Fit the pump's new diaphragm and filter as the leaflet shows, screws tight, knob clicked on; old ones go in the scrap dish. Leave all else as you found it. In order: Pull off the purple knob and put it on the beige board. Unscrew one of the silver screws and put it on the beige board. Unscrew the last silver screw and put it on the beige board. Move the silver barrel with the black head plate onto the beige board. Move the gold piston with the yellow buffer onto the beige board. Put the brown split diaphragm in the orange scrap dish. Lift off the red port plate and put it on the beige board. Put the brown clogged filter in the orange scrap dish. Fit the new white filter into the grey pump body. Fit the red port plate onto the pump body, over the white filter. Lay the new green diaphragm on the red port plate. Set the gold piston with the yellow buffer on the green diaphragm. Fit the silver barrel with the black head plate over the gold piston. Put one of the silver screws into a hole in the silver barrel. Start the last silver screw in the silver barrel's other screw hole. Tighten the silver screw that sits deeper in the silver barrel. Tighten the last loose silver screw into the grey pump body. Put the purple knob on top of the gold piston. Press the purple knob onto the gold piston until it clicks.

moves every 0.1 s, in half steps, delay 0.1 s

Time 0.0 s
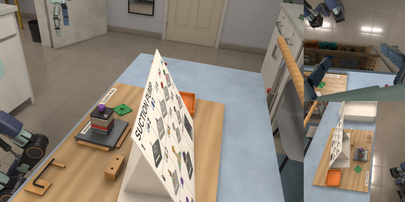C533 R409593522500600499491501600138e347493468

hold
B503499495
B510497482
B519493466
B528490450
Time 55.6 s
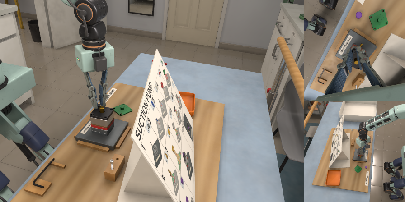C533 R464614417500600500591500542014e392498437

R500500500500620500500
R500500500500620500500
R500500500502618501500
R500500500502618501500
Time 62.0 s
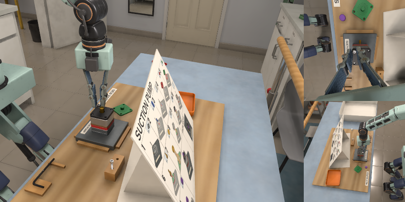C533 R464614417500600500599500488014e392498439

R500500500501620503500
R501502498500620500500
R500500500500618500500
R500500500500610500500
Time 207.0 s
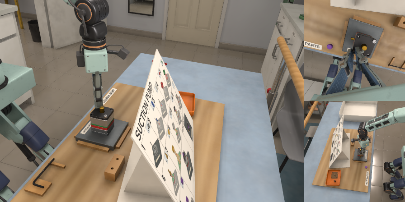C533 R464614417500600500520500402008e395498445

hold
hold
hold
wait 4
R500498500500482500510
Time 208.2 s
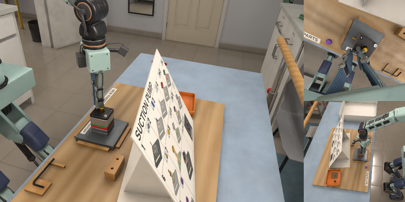C533 R464614417500600500553500415013e394498444

R500500500501380498500
R498500499499380497500
R498500499498382499500
R499500502500380500500
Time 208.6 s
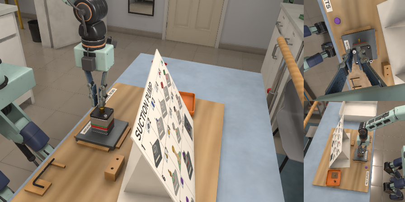C533 R464613417501600500599499488013e393498441

R502500501500380500500
R500500500500380500500
R500500500498380499500
R500500500501382498500
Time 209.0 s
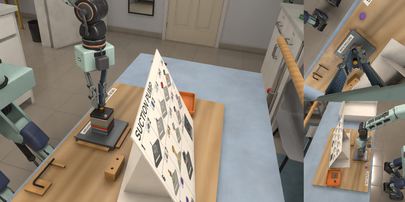C533 R464613417500600500571500571013e392498438

R500500500500380500500
R500500500498380499500
R500500500498380499500
R498500499500382500500
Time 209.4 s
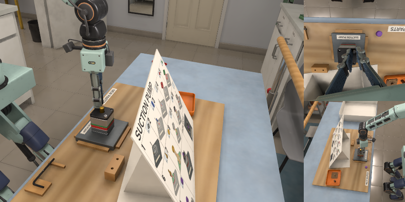C533 R464613417500600500489500599013e392498436

R500500500500380500500
R500500500500382500500
R500500500498380499500
R500500500501380498500
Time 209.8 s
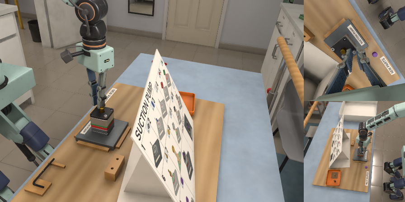C533 R464613417499600500415500553013e391498433

R500500500501382498500
R500500500498380499500
R500500500498380499500
R500500500500380500500
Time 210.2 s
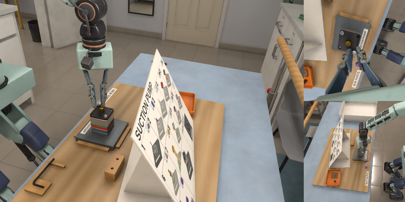C533 R464613417500600500406500467013e390498431

R500500500500388500500
R500500500501430498500
hold
R500500500500498500500
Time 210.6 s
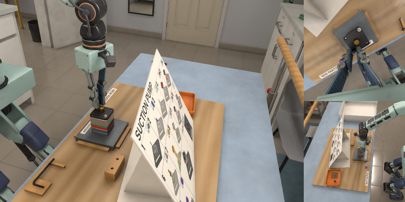C533 R464614417500600500445500416013e390498428

hold
R500500500500504500487
R500500500500518500500
R500500500500538500500
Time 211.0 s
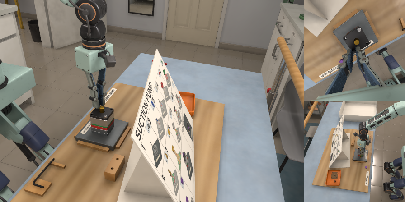C533 R464614417500600500443500418010e390498428

R500500500500572500500
R500500500500604500500
R500500500501616503500
R500500500501620503500
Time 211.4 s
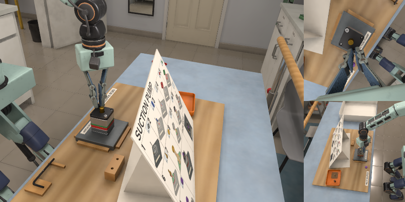C533 R464614417500600500406500465008e390498430

R500500500501620503500
R498500499500618500500
R498500499500618500500
R498500499502620501500
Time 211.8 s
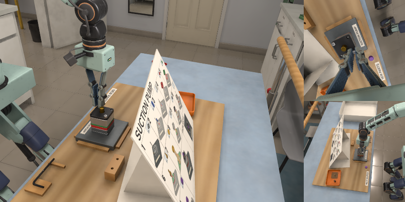C533 R464614417500600500414500551008e391498432

R498500499501620503500
R498500499501618503500
R498500499502618501500
R498500499502620501500
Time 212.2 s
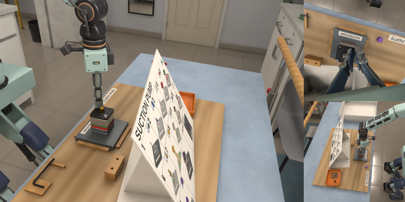C533 R464614417500600500498500600008e391498435

R498500499501620503500
R500500500501620503500
R500500500499620502500e505500521
R500500500500620500500
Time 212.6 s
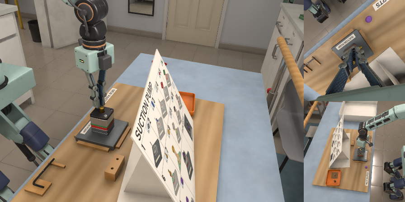C533 R464614417500600500569500572008e392498437

R500500500500620500500
R500500500502620501500
R500500500502618501500
R500500500500620500500
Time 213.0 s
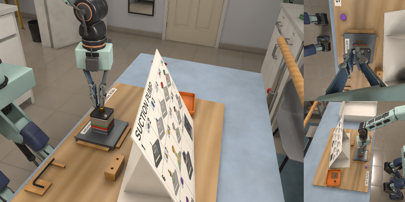C533 R464614417500600500600500490008e393498441

R500500500499620502500
R500500500501620503500
R500500500502618501500
R500500500500610500500
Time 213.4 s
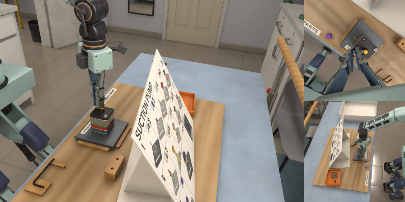C533 R464614417500600500554500416008e394498444

R500500500500568500500
R500500500500526500500
hold
hold
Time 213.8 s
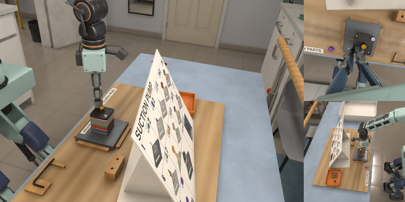C533 R464614417500600500514500401008e394498446

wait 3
R500502500
hold
hold
R500502500500482500510
R500502500500458500506
R500504500500426500500
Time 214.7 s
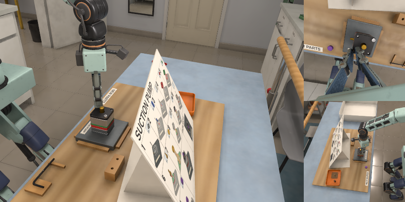C533 R464613417500600500524500403014e394498445

R500502500498398499500
R500500500498384499500
R500500500500380500500
R501498498500380500500
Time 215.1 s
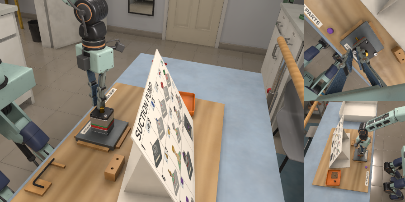C533 R464614417500600500585500447014e394498443

R500498500501382498500
R500500500501382498500
R500500500498382499500
R500500500498380499500
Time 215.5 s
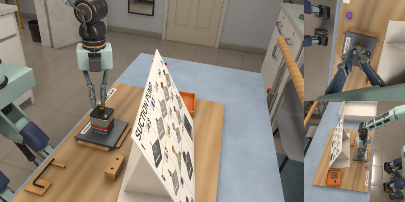C533 R464614417500600500595500533014e393498440

R500500500500380500500
R500500500500380500500
R500500500500380500500
R500500500500382500500
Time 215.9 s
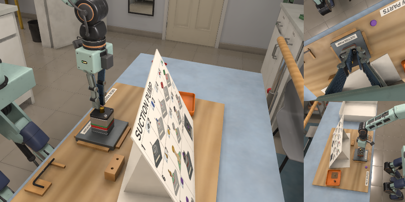C533 R464614417500600500522500597014e392498436

R500502500501380498500
R500502500499380497500
R498500499498380499500
R500498500498380499500
